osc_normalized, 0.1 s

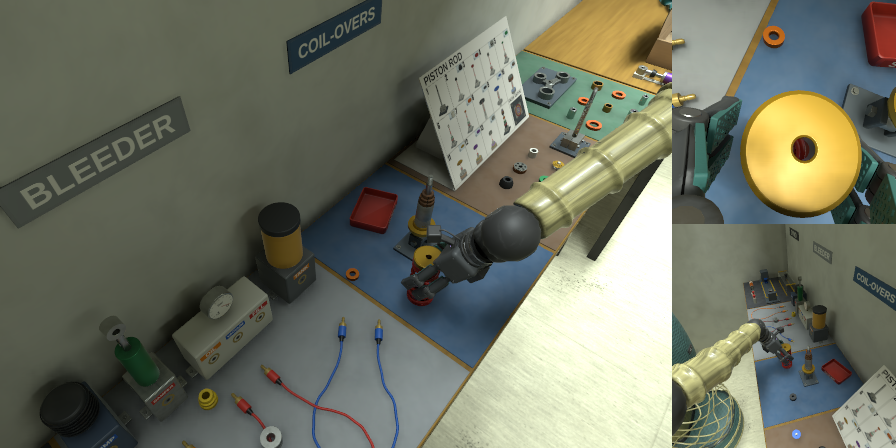R 683 -126 81, 51 8 -86, 15 -99 0, 78. Camera 429 372 818, 48 -47 -74, -71 -70 -1

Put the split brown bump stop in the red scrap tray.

[-0.002, -0.001, 0.073, 0.000, 0.000, 0.000, -0.39]
